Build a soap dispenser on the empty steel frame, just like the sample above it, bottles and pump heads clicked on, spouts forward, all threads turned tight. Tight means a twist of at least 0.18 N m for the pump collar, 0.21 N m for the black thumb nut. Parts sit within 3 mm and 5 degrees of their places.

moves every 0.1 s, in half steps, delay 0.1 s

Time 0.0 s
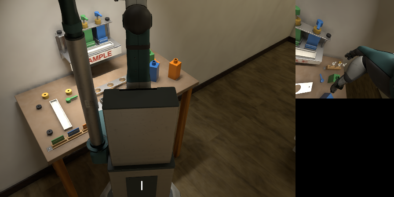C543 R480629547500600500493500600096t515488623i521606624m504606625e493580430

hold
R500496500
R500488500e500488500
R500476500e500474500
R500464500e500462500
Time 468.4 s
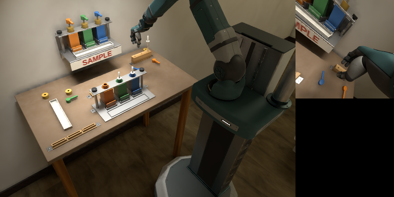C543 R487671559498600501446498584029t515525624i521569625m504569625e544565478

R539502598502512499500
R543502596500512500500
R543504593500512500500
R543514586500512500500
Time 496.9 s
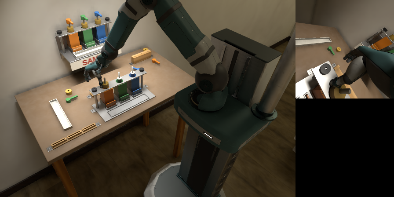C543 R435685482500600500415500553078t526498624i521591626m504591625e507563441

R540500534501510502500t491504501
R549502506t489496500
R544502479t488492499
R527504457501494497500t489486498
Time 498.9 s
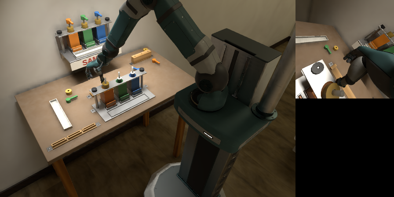C543 R436685486500600500416500555070t508505624i521591626m504591625e507563443

R543500508t504496500
R540500489t506497501
R523500469500498500500t506500501
R507500455500492500500t506501501
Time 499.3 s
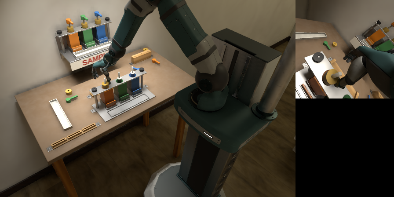C543 R444685485500600500418500557074t511501624i521591626m504591625e510561443

R512498452505484497500t506502500
R530496457510478494500t505503500
R527498471515474493500t501502500
R510500486516474492500t499500500
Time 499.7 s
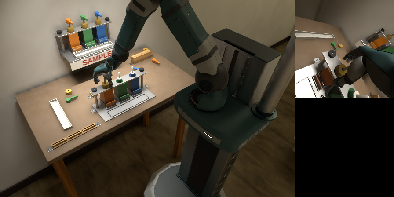C543 R448685476503600506411500546073t516503624i521591626m504591625e512557439

R500502496516474492500
R498502497517474494500
R501500494517474494500
R501500494518476495500
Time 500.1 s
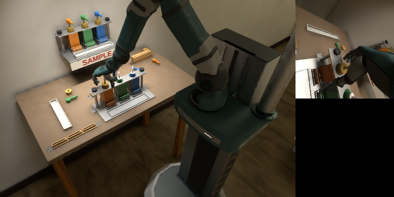C543 R448685475505598520404500528073t515503624i521591626m504591625e512557438

R501502497512484497500
hold
R500500500502498499500
hold
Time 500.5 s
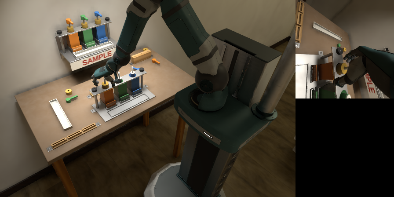C543 R449685475505596528402500518073t515503624i521591626m504591625e512557437

hold
Rt500503500i500498500m500496500
Rt500505500i500497500m500495500
Ri500497500m500495500
Rt500505500i500497500m500495500
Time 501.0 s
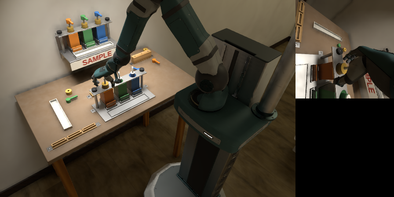C543 R449685475505596528402500518067t516506624i521589626m504587625e512557437

Rt500504500i500496500m500495500
Rt500504500m500495500
Rt499504500i500496500m500495500
Rt499504500i500496500m500495500
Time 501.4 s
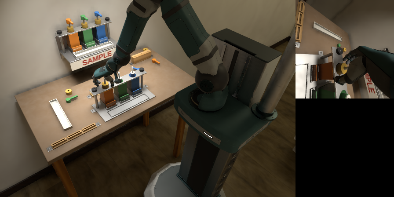C543 R449685475505596528402500518057t516511624i521585626m504581625e512557437

Rt500504500i500496500m500495500
Rt500504500i500496500m500495500
Rt500504500i500495500m500495500
Rt500504500i500495500m500495500
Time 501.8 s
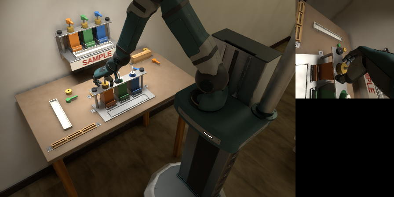C543 R449685475505596528402500518047t515515624i521580626m504575625e512557437

Rt500504500i500494500m500495500
Rt500504500i500494500m500495500
Rt500504500i500494500m500495500
Rt500504500i500494500m500495500
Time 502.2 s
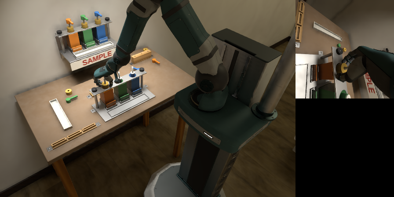C543 R449685475505596528402500518036t515520624i521572626m504569625e512557437

Rt500505500i500493500m500499500
Rt500505500i500493500
Rt500503499i500497499m500497499
Rt501512497i499491497m500493498
R500500500498502501500t501518495i499487496m500491497
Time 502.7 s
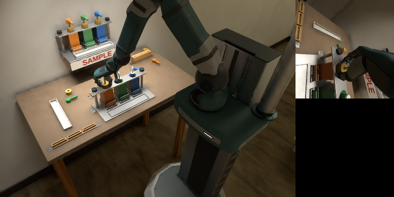C543 R448685475505596528402500518030t515523625i521568626m504567626e512557437

R501500502492510503500t502519495i499486496
R500498504483522504500t502517496i500488497m500493498
R500498504477530505500t503520495i499487496m500492497
R502498506478532507500t504523493i499485495
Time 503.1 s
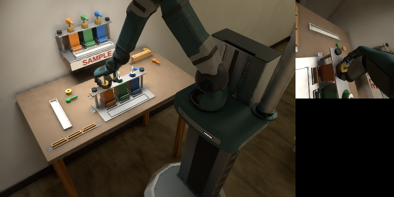C543 R448685475506598519404500528027t513524624i522566626m504566625e512557437

R503498505479532508500t506525492i499484494m501491496
R503498505480532510500
R503498505488522508500t510525492i499485495
R503498505495510503500m500489497
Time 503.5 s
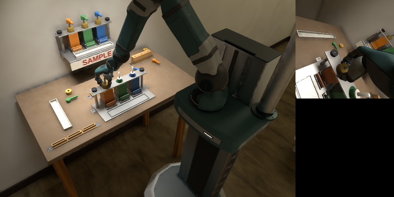C543 R448685475502600504413500549027t509524624i522565625m505567625e513557438

R502498503
Rt512525492
hold
Rt513526492
R502498503
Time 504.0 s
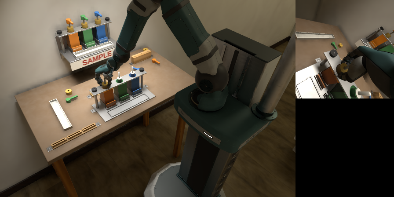C543 R448685475501600503414500550026t513525624i522565625m504567625e513557438

R503496505
hold
hold
R503498505490516506500
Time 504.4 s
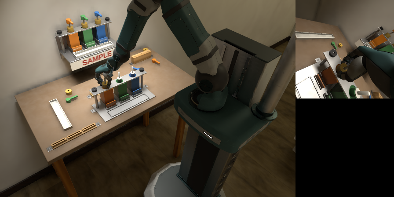C543 R448685476501600503414500550026t516525624i522565625m504567625e513557438

R506498506481532512500
R507498507479538516500
R507498507480536517500
R506498506488524510500
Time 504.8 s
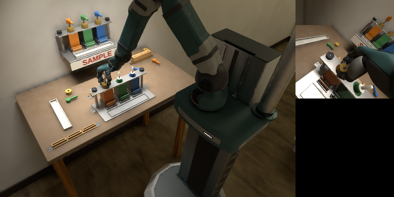C543 R448685476492599491426500567026t514525624i522565625m504567626e513557439

hold
hold
Rt507519495i498490497m500491497
Rt502506499i499496499m500497499
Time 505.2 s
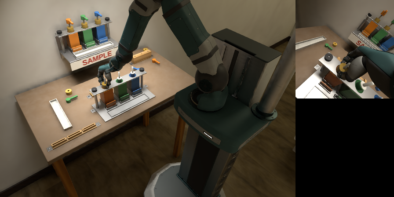C543 R448685476488599489431500572026t514525624i522565625m504567626e514557439

Rt500499500i500501500m500501500
Rt500497500i500503500m500503500
Rt500496500i500505500m500505500
Rt501490500i500512500m500510500
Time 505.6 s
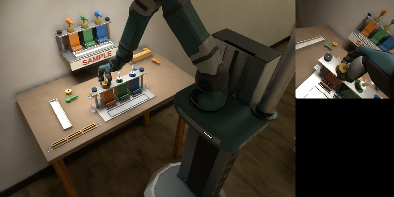C543 R449684476488599489431500572032t513522624i522568625m504570626e514557439

Rt502493500i499513500
Ri499507500m500505499
Rt501500500i499501500
hold
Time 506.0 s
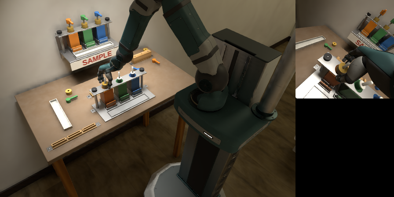C543 R449684476488599488431500573049t515515624i521579625m504578625e514556440

R500500500502496499500
R498500497512478490500
R497500495523456480500
R496500493531446478500
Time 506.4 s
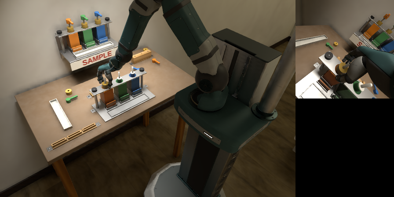C543 R449684476494600494423500564048t515515624i521578625m504578625e514556439

R496500493535444480500
R497500492537444484500
R499502491537448488500
R500502493525468494500
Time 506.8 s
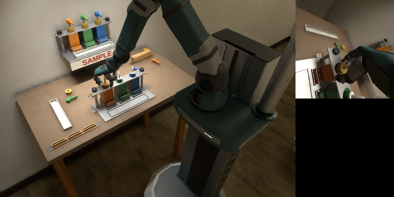C543 R449684476506598520404500527048t515516624i521578625m504578625e513556438

R500502496508488497500
R499500498
hold
hold
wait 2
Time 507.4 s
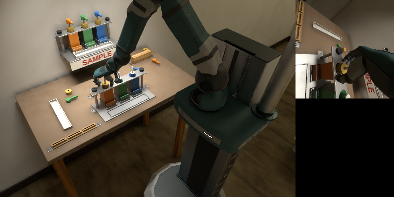C543 R449685476505596528402500518048t515516624i521578625m504578625e512556437

R499502498
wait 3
Rt500505500i500495500m501495500
hold
Rt500505500i500495500
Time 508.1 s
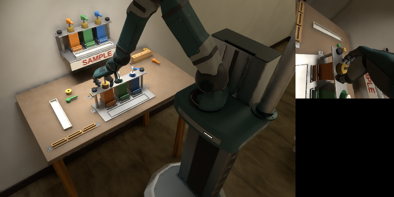C543 R449685475505596528402500518046t515516624i521577625m504577625e512557437

Rt500504500i500495500m500496500
Rt500503500i500495500m500496500
Rt500503500i500495500m500496500
Rt500504500i500495500m500496500
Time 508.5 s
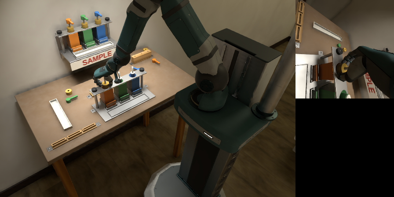C543 R449685475505596528402500518034t515522624i521570625m504571625e512557437

Ri500499500m500496500
Rt500499500m500496500
Rt500505499i500495499m500499500
Rt501514496i499489497m500497498
Rt502519495i499486496m500496498
R500498500496506500500m500495498
R499498503486520504500t502518495m500494498
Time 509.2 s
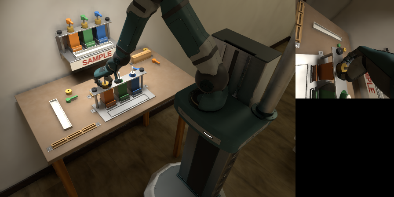C543 R449685475505596527402500518028t515525624i521567625m504568625e512557437

R500498504480528506500
R502498506478532507500t504521494i499485496m500494498
R502498506479532508500t505524493i499484495m500493498
R503496508479532508500t507525493i499483495m500492498
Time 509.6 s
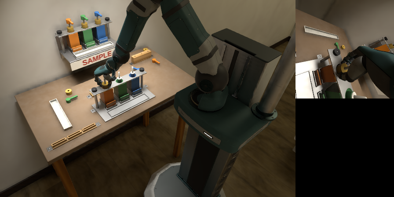C543 R448685475504599512407500538027t511525624i521566625m504568624e512557438

R503498508484526508500t510526493i499484495
hold
R503498505498504501500t513526492
hold
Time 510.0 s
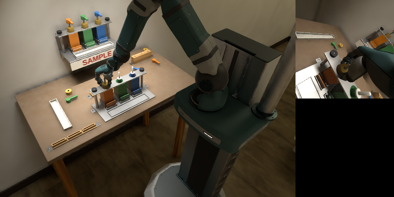C543 R448685475501600503414500550026t508525624i523565625m504568625e513557438

hold
Rt514526492
Rt511520495i498488496m500494498
Rt504507499i499496499m500498499
R503500505t499499500i500501500m500501500
Rt499497500i500503500m500503500
R502500503t500495500i500505500m500505500
Rt503485499i500518499m500516500
R500496500t505487500i499517499m500512500
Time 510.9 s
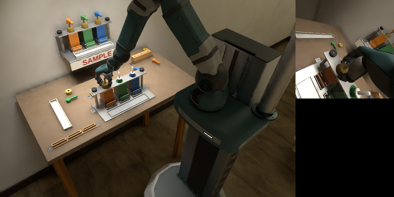C543 R448685476501600503414500551033t508522624i523569626m504571625e513557439

R500470500t505492500i499511500m500508500
R497440502i499502500
R479422508t502501500
R457424518i499499500
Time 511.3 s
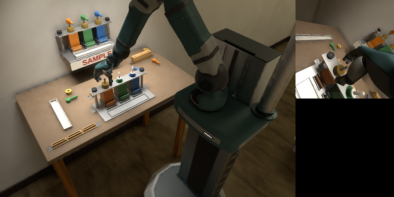C543 R448678476501600502414500551059t514510624i522584625m504583625e516553436

R432454527499498498500
R413488534
R407512536498498501500
R407524536
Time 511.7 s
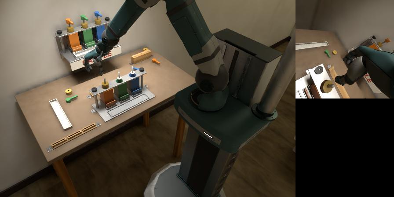C543 R435668481502600502413501550057t515511624i521583625m504583625e515554436

R407528533
R406528531499498503500
R405530533
R406534531
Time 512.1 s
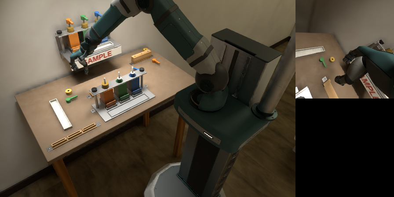C543 R415673489501600500413501549057t515511624i521583625m504583625e502568442

R413544527499498503500
R420558523
R437576517
R457590511
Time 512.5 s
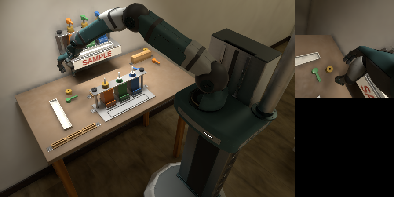C543 R396683495501600500412501548057t515511624i521583625m504583625e490588447

R478594507
R492590503
R498572501
R500554500
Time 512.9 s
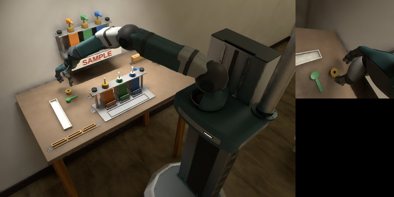C543 R390702497501600499412501548057t515511624i521583625m504583625e485607449

R500536500
R502522499
R500510500
hold
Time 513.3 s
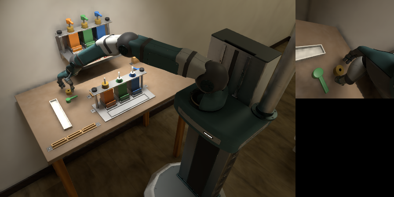C543 R390710497500600500412500548057t515511624i521583625m504583625e484614450

R500502500
hold
hold
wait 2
R500514500t501506500i500495500m500495500
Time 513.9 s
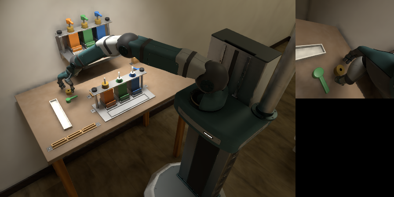C543 R390711497500600500412500548057t515511624i521583625m504583625e484614450

R500526500
R500526500i500495500m500495500
R500518500t500504500i500495500m500495500
Rt500503500i500495500m500495500
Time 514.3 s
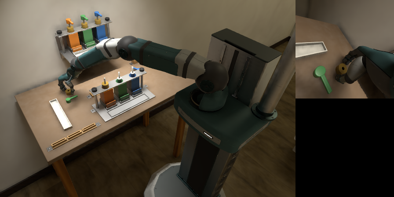C543 R390715497500600500412500548048t515516624i521579625m504578625e484618450

Rt500503500i500495500m500495500
Rt500503500i500495500m500495500
Rt500503500i500495500m500495500
Rt500503500i500495500m500495500
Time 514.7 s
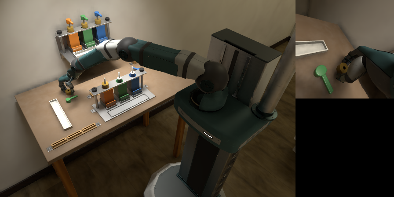C543 R390716497500600500412500548038t515519624i521572625m504572625e484619450

Rt500503500i500495500m500495500
Rt500503500i500495500m500495500
Rt500499500i500495500m500495500
Rt500501500i500499500m500500499
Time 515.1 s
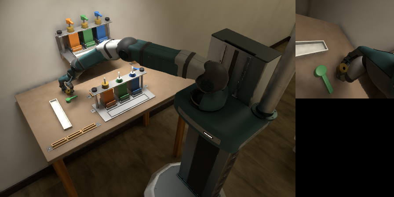C543 R390716497500600500412500548030t515521624i521567625m504567625e484619450

Rt500506499i500498499m500500499
Rt501511498i500497498m500499499
Rt501512498i500495498
R500496500i500494498m500496499
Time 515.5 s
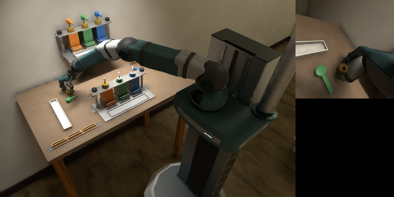C543 R390716497500600500412500548029t515522624i521566625m504567625e484619450

R500468500
R500434500t500509499
R500408500
R502396499
